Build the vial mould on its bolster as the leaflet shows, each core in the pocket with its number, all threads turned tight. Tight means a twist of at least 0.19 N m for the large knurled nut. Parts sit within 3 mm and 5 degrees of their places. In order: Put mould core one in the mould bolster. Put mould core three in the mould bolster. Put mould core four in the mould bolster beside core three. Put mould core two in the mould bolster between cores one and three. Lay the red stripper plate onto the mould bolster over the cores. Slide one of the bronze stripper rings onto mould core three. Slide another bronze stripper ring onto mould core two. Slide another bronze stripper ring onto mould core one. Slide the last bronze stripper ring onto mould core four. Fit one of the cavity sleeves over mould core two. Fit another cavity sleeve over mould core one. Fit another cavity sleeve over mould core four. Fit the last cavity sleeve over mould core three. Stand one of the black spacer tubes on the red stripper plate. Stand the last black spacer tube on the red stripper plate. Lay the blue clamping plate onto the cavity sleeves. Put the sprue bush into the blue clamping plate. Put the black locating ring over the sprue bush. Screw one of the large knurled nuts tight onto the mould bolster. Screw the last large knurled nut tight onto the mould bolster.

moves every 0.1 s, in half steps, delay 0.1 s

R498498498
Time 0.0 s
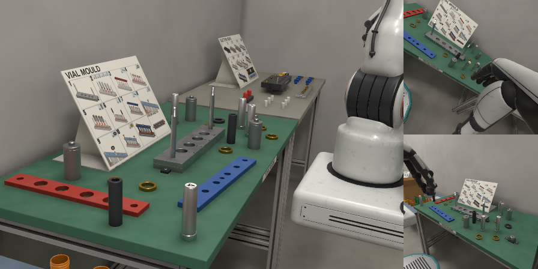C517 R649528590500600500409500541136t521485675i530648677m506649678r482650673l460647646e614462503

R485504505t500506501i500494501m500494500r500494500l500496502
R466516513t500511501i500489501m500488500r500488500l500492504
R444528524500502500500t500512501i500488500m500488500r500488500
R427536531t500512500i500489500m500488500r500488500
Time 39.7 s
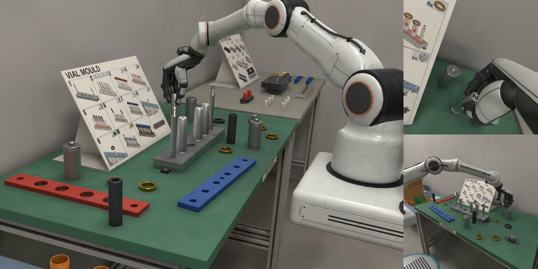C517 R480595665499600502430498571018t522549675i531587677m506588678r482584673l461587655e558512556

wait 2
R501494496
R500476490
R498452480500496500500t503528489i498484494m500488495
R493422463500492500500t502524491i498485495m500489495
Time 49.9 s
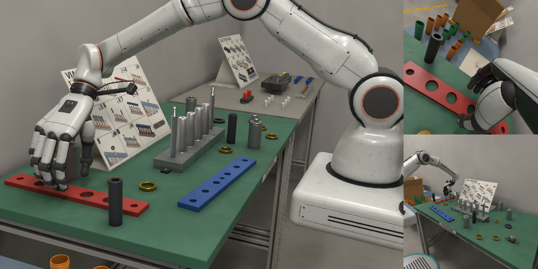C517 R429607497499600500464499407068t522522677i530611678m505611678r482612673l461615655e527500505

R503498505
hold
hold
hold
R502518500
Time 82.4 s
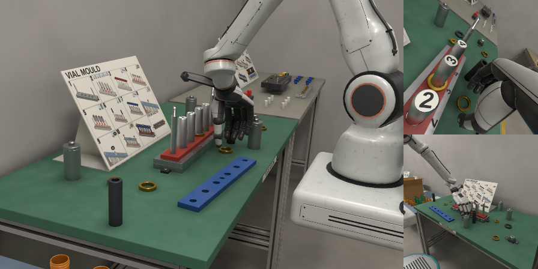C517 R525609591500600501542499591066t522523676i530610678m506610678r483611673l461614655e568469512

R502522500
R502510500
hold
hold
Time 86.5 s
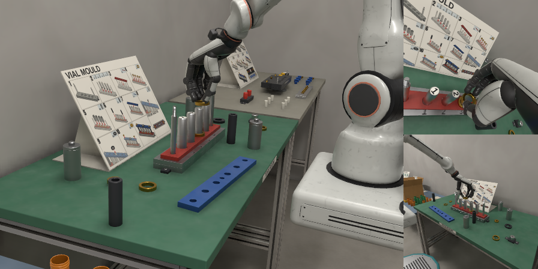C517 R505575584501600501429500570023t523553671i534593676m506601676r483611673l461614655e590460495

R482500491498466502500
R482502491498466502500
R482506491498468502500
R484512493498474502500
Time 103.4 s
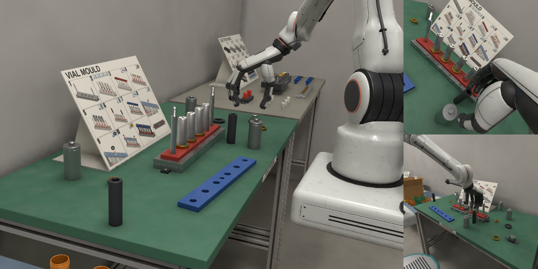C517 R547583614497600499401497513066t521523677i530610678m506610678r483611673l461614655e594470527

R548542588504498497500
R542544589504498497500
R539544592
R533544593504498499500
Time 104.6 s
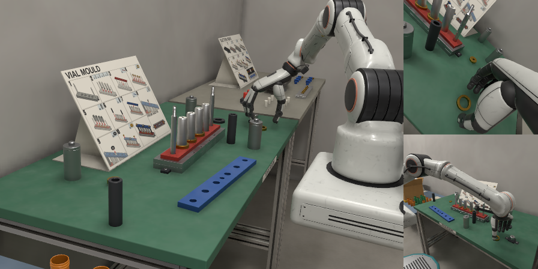C517 R566608661500600500400500509066t521523677i530610678m506610678r483611673l461614655e599511566

hold
hold
hold
R500512498
R500528498502500498500
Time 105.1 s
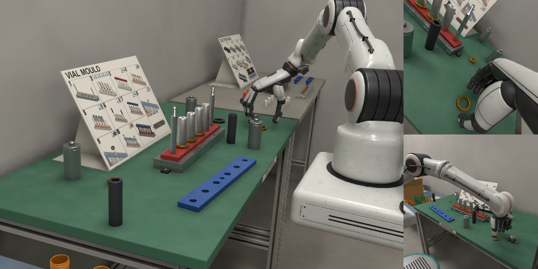C517 R566608661499600500400499509066t521523677i530610678m506610678r483611673l461614655e599510565

R500532498
R500520498
R502508498
hold
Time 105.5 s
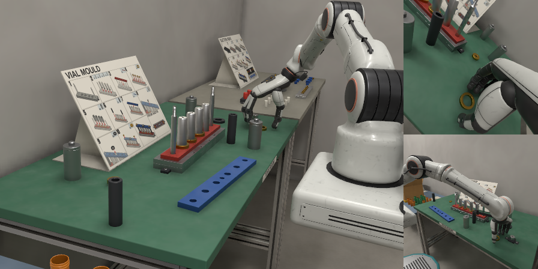C517 R566614661500600501400500509066t521523677i530610678m506610678r483611673l461614655e599512567

hold
hold
R500498498t501509500i500495500m500495500
Rt500509501i502496501m498496501
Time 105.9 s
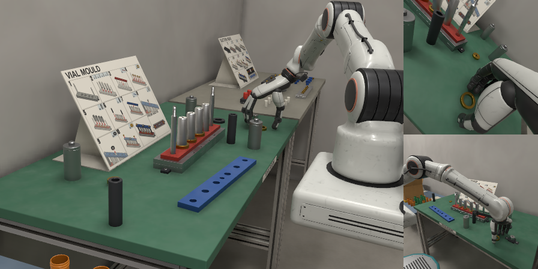C517 R566614661500600501400500509065t521523677i530610678m506610678r483611673l461614655e599512567

Rt501516499i502491499m499492498
Rt502520496i502491499m501492498
Rt503520495i502491498m502492497
Rt503519494i501491498m501492497
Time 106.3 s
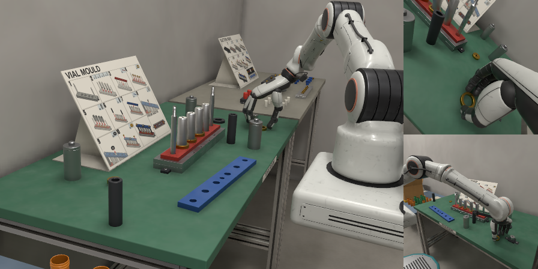C517 R566614661500600501400500509033t523545674i533599677m506600676r483611673l461614655e599512567

Rt502519493i501491498m501492497
Rt501519492i500492498
Ri500492498m500492497
Rt501517493m500490497
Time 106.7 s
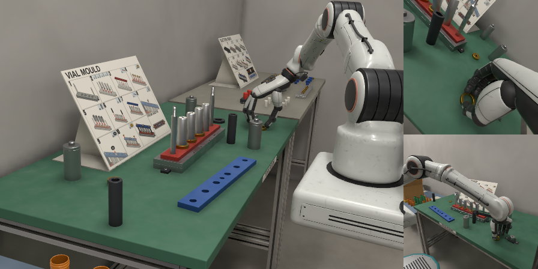C517 R566614661500600501400500509024t524551672i535593676m507599676r483611673l461614655e599512567

Rt502517493
hold
R499496496
R498478490500498500500
R493456483
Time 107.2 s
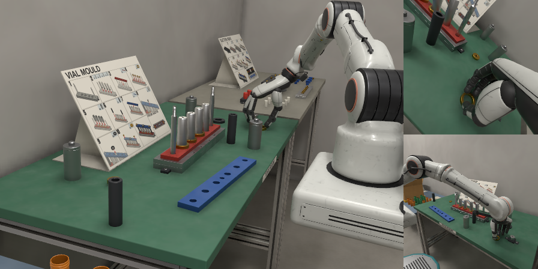C517 R566614661500600501400500509023t524552672i535593676m507600676r483611673l461614655e599512566

R483436465500494500500
R472428444500490500500
R462426434500488500500
R455426429498486500500
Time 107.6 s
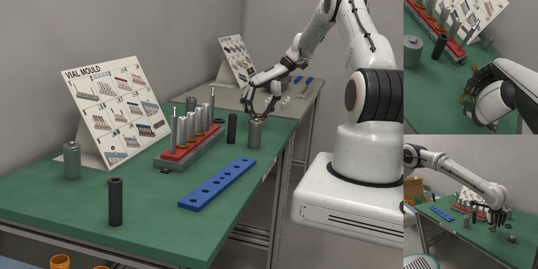C517 R561601652500600502400500504023t524552672i535593676m507600676r483611673l461614655e598501560

R451426430498484500500
R450426433498486500500
R446426435498486498500
R441426440496484499500
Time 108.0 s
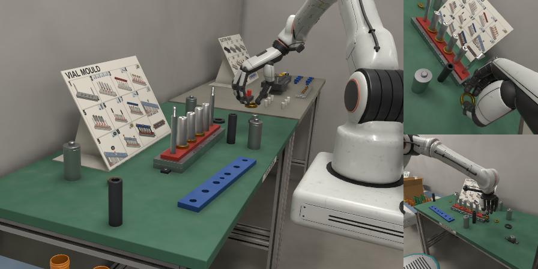C517 R551585638500600502400500493023t524552672i535593676m507600676r483611673l461614655e594486549

R436428446496484501500
R434430448496486501500
R426438448498486500500
R421452451498484500500
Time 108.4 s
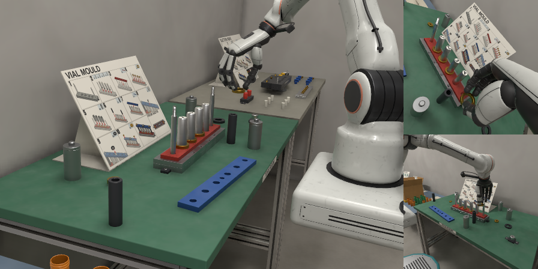C517 R537570626500600502402500482023t524552672i535593676m507600676r483611673l461614655e589479540

R413488454498484500500
R414524460498484500500
R424546466498486500500
R440546477498490502500
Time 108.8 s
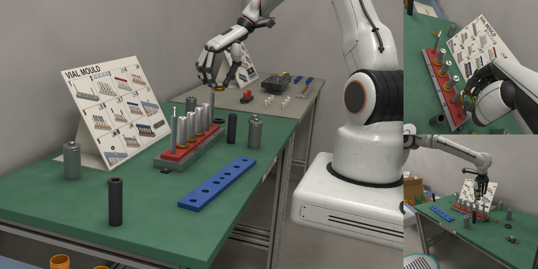C517 R518570617500600501405501470023t524552672i535593676m507600676r483611673l461614655e582478537

R463536487
R482528493500498502500
R495514497500498502500
hold
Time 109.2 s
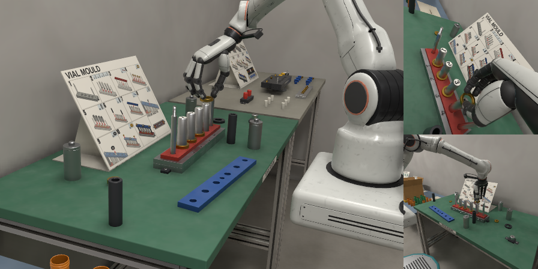C517 R511578615500600500406501466023t524552672i535593676m507600676r483611673l461614655e577481540

hold
hold
R504502499499500506500
R504512501496500511500
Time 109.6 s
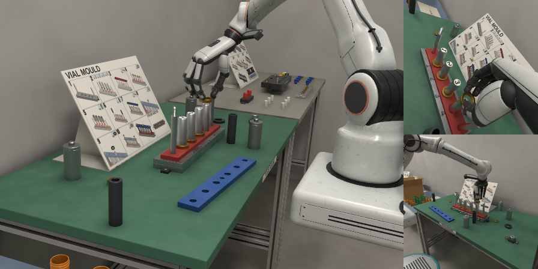C517 R511578615499600500406499466023t524552672i535593676m507600676r483611673l461614655e577481540

R506526499
R502536498
R499544496
R500546498
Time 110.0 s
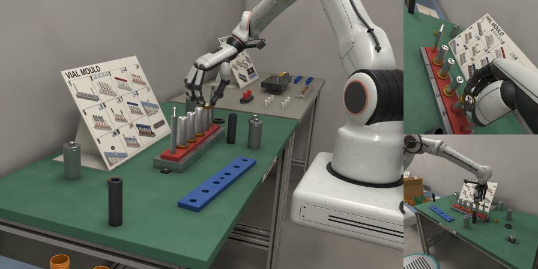C517 R511585615495600498406494466023t524552672i535593676m507600676r483611673l461614655e577483542

R502548498
R502548498
R502548498
R500546498
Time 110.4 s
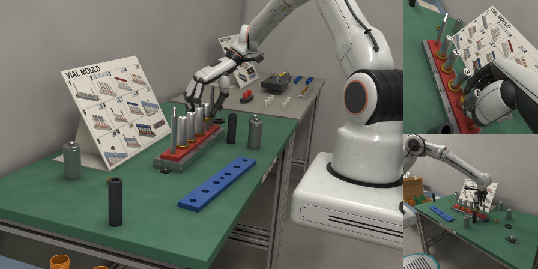C517 R511596615495600498406495466023t524552672i535593676m507600676r483611673l461614655e576487546

R500536498
R500526498
R500512498
hold
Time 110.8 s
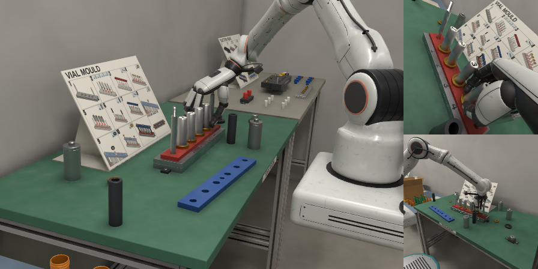C517 R511604615495600498406495466023t524551672i535593676m507599676r483611673l461614655e575490549

hold
Rt501513495i499495498m500492497
Rt500504498i500498499m500497499
Rt500499500i500501500m500501500r500501500l500501500
Rt500499500i500502500m500502500r500502500l500502500
Rt500498500i500503500m500503500r500503500l500503500
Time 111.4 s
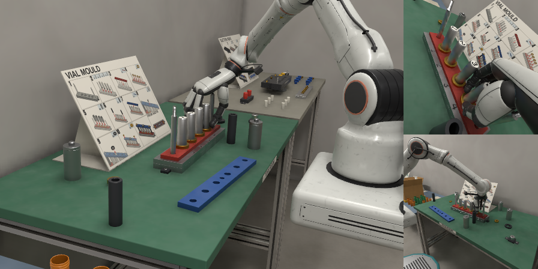C517 R511604615495600498406495466025t524550672i536593675m506600676r483611673l461615655e575490549

R502498498t500497500i500503500m500503500r500503500l500503500
Rt499490502i500506501m500506501r500505500l500505500
Rt499479503i498514502m500512501r500510500l501506501
Rt498479503i496512502r500507500
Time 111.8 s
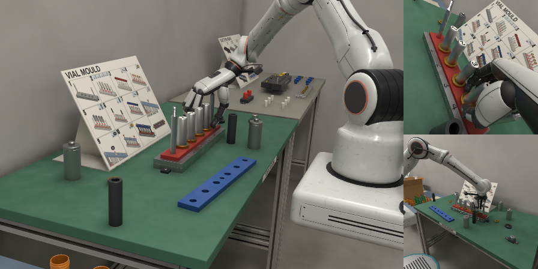C517 R511604615495600498406495466039t523542673i535599676m506606677r483617673l461621655e575490549

Rt499485502i496508501m499504501r500502500l500502499
Ri497503500m499499501r500497500
Rt500497501m500498501r500496500l499501499
Ri499501500r500496500l499500499
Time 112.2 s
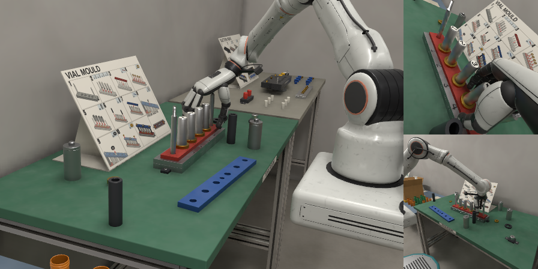C517 R511604615495600498406495466067t522523676i531610678m506612678r483620673l462620657e575490549

Rt500499500m500499500r500496500l499500499
Rr500496500l499500499
Rr500495500l499501498
Rl499502498
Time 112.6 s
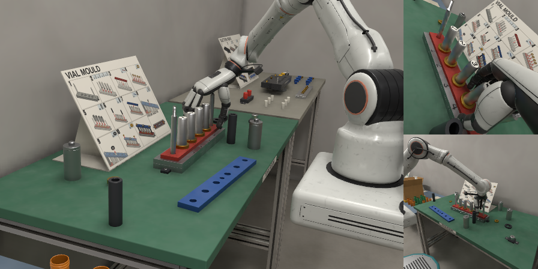C517 R511604615495600498406495466068t522522676i530611678m506611678r483615673l462614658e575490549

Rl499501498
R502492498l499502498
R502474498l500499499
R502450500
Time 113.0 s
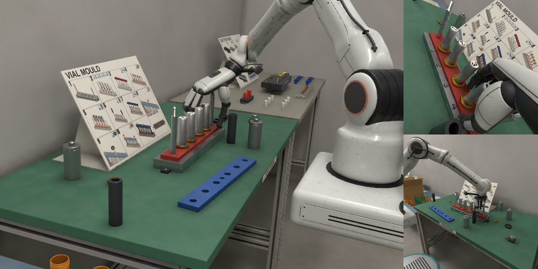C517 R511603615495600498406495466068t522522676i530611678m506611678r483612673l461616655e575490548

R502424500
R502406500500502500500
R508402498500512500500
R516408499500522498500
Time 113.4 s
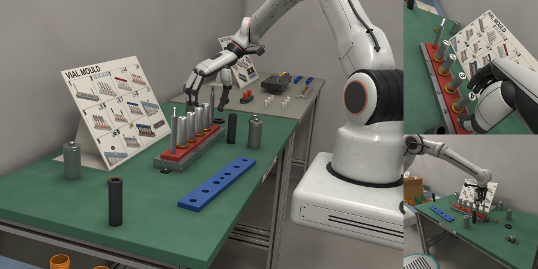C517 R511586615494600499406494468068t522522676i530611678m506611678r483612673l461615655e577485544

R525426501498530498500
R527446501498532500500
R529458500500534500500
R526462499502536498500
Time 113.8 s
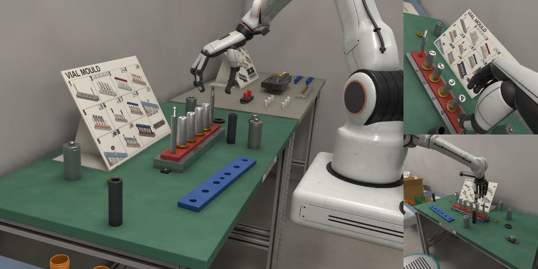C517 R516571616495600499401495490068t522522676i530611678m506611678r483612673l461615655e582475534

R526468499502536498500
R526476499500534498500
R528486498500534498500
R526494497502534500500
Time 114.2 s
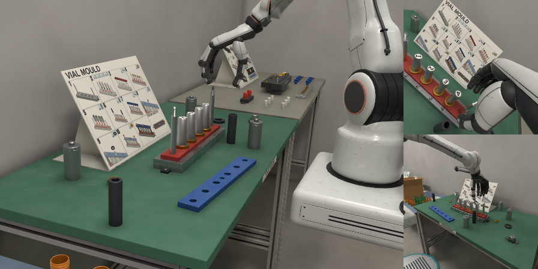C517 R522566616496600500402496518068t522522676i530611678m506611678r483612673l461615655e587469524

R525502495502536500500
R525508493502536498500
R523512493502534498500
R523516493502534498500
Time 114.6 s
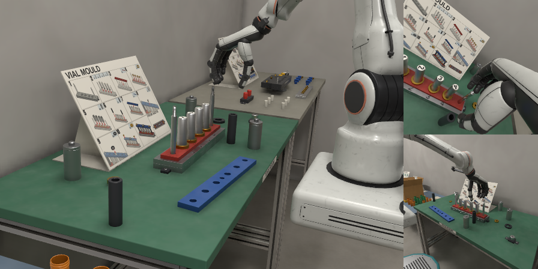C517 R528567616497600501410496544068t522522676i530611678m506611678r483612673l461615655e590465515

R523516493502534498500
R523516491500534498500
R525516491500534498500
R525516491502534498500
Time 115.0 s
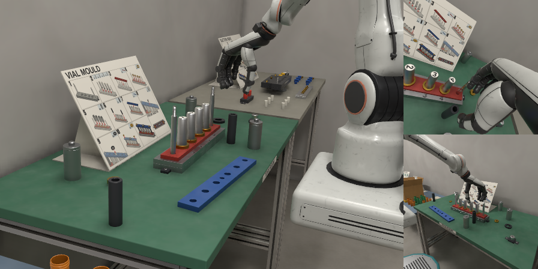C517 R533571615497600501425497566068t522522676i530611678m506611678r483612673l461615655e591462508

R524516489502536498500
R522516489500534498500
R520516490500532498500
R520516490501530496500
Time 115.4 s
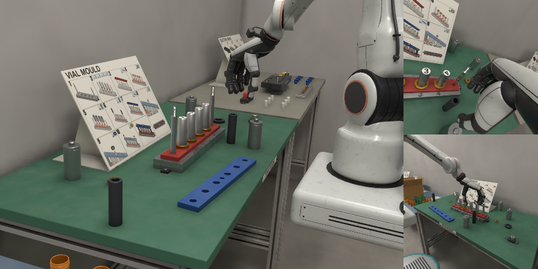C517 R538574613498600502446497584068t522522676i530611678m506611678r483612673l461615655e593461503

R518514488501528496500
R516512489500526498500
R518512490500526498500
R518512490499526496500
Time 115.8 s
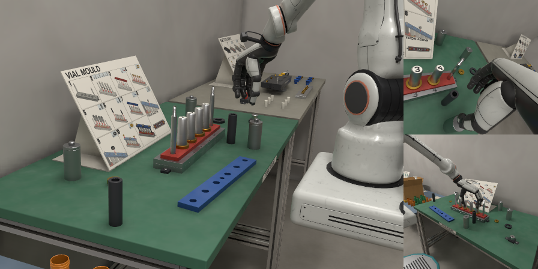C517 R542578611498600502465498594068t522522676i530611678m506611678r483612673l461615655e593460499

R516512489499526496500
R518516488500528498500
R520518486500532498500
R522520485500532498500
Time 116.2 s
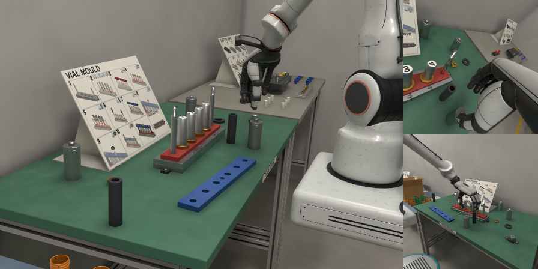C517 R546581608499600501486499599068t522522676i530611678m506611678r483612673l461615655e593460498

R520522488499528496500
R515524491499522496500
R511524494500516498500
R507518495500510498500
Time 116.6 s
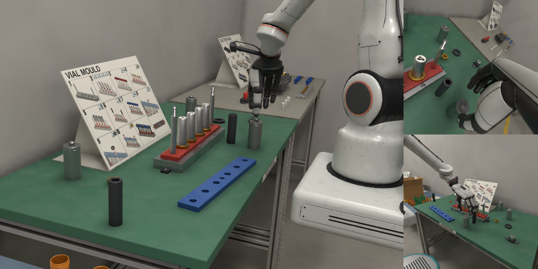C517 R549586606500600501506499600068t522522676i530611678m506611678r483612673l461615655e592460499

hold
hold
hold
R500518500t500505500i500495500m500495500r500494499l500496500
R500536500t500510500i500490500m500489500r500489499l500490500
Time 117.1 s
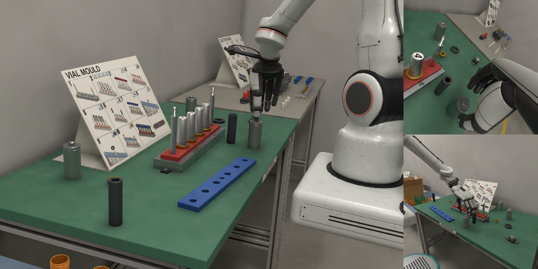C517 R550588605500600501509499600068t522522676i530611678m506611678r483612673l461615655e591461500

R502546500t500511500i500489500m500488500r500488500l500489500
R502546500502500502500t500510500i500489500m500488500r500489500l500489500
R502538498t499509500i500489500m500489500r500490500l500489500
R502526498t499509500i500496500m500495500r500495500l500495500
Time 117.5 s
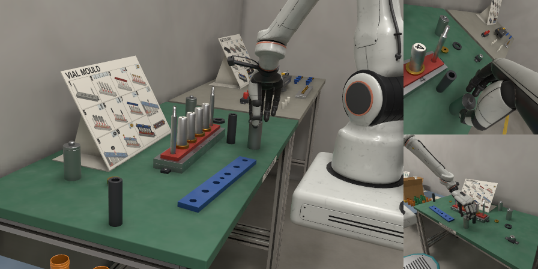C517 R550597606500600501509499600043t522534676i530598678m506597678r483598673l461602655e588462506

R500512498t500503499m500498499r500496500l500495500
Rt502518495i499492497m500495497
Rt504531490i499483495m501490496
Rt504535488i499481494m501489496
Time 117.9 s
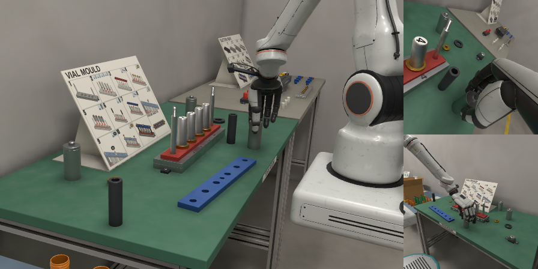C517 R550601606500600501509499600036t521538676i530595678m505595678r483591673l461594655e586463508

Rt504536488i499479494m501486496r500499500l500499500
Rt503529491i499482495m501488496r500497500l500497500
Rt502523493i499485496m501489497
R500494498t502524493
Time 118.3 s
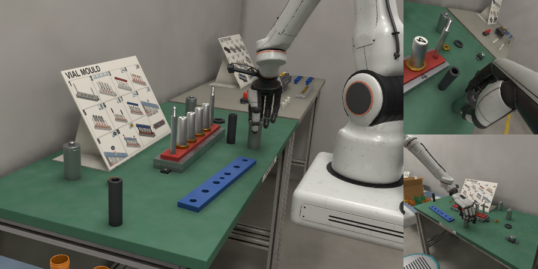C517 R550601606500600501509499600034t522539676i530594678m506594678r483589672l461591655e586463508

R493478495500496500500
R484458493500488500500t503526492i499484496
R469444488500478500500t503530490i499482495m500488495
R457440480500470500500t503533489i499480494m500487495
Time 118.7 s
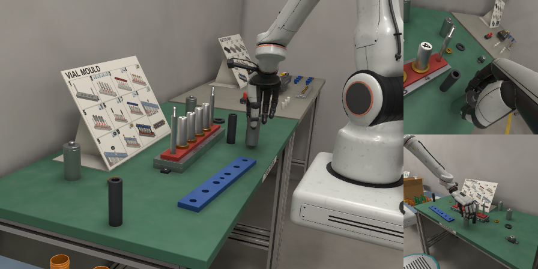C517 R548595605500600501503499600034t522539676i530594678m506594679r483588672l461591655e588462505

R451444477500464500500t503534488
R448450476500464500500t503533489
R451454477498464500500t502532489
R451456477498464502500t502531490
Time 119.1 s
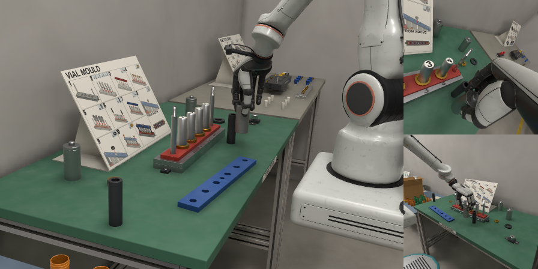C517 R537584600501600502477498597033t522540676i531594678m505594678r483588672l461591655e592460497

R451456477498466502500t502529491i498481495
R451456477498466502500t502528491i498482495m501488496
R451456477498466502500t502527491
R451454477498464502500t501526492i499483495
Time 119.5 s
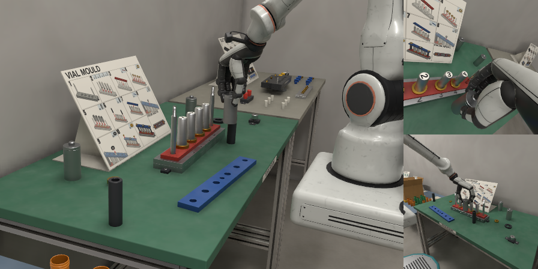C517 R526576595500600501453499588033t522540676i530594678m505594679r483588672l461591655e594459493

R446452476498462502500t501525492m502489496
R446452474498462502500
R448456474498464502500t501524493i499484496m501489496
R448462476498464502500t501526492i499484495
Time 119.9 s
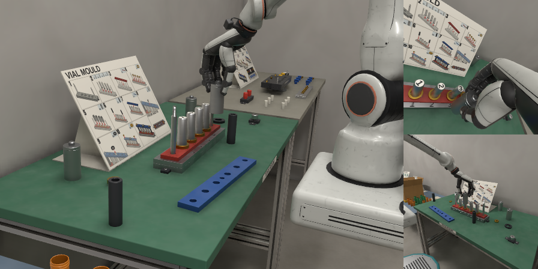C517 R515567590500600502430499571034t522539676i530594678m506594679r483588672l461591655e595459491

R446470476498462502500i499483495
R446480476498462502500
R453490479498466502500
R459498480498472502500
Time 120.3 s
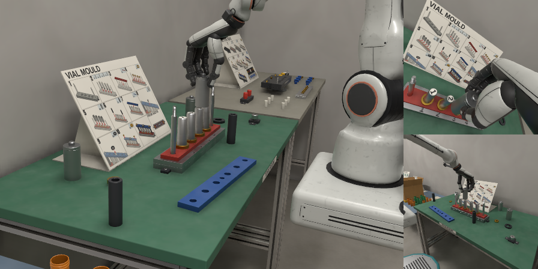C517 R503562585500600502413499549034t522539676i531594678m505594679r483588672l461591655e592460494

R468506484498478502500
R479512488498484502500
R491510494498492502500
hold
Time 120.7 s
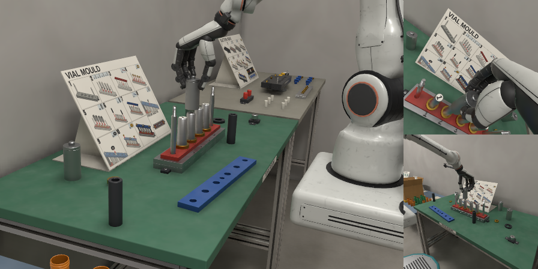C517 R497564582500600501406499535034t522539676i531594678m505594679r483588672l461591655e589461498

hold
hold
hold
R502502498503500504500
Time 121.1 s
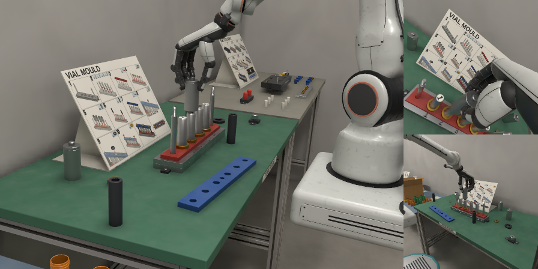C517 R497564582499600501406499535034t522539676i531594678m505594679r483588672l461591655e588461499

R504510497505500505500
R504526499
R502538500
R502550500
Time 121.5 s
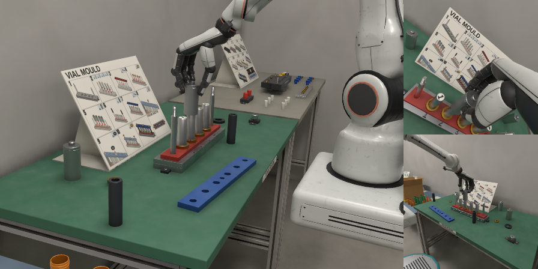C517 R497569582497600503406496535034t522539676i531594678m505594679r483588672l461591655e588461499

R502552500
R502554500i498483495m501488495
R502550498
R502540498
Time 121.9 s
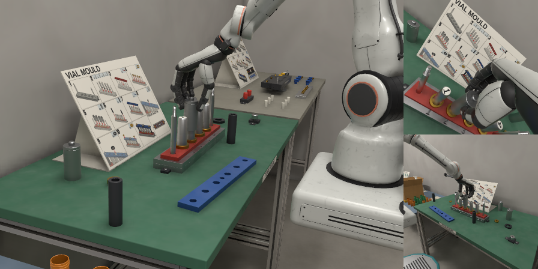C517 R497582582497600503406496535034t522539676i530594678m505594679r483588672l461591655e585462504

R502530498
R502514500t500527492
hold
hold
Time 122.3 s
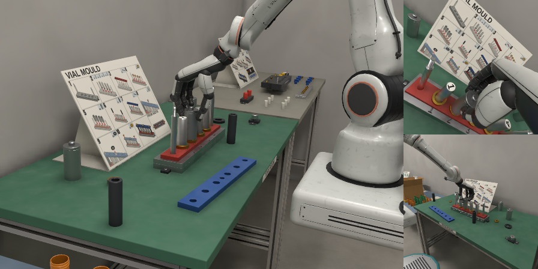C517 R497587582497600503406496535034t522539676i530594678m505594678r483588672l461591655e582464507

hold
R502500498t501520495i499488497m501491497
Rt500506499i500496499m500497499
Rt500499500i500501500m500501500r500501500l500501500
Rt500499500i500502500m500501500r500502500l500502500
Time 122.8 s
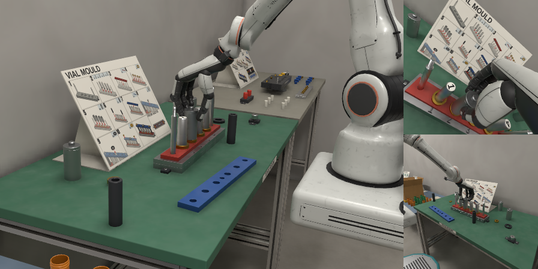C517 R497587582497600503406496535035t521538676i530595678m505595679r483588672l461591655e582463507

Rt500499500i500502500m500502500r500503500l500503500
Rt500498500i500502500m500502500r500503500l500503500
Rt500494500i500506500m500506499r500508500l500508500
Rt500489500i500510500m501511499r500514500l501516500
Rt500487500i500512499m501513499r500514500l500518500
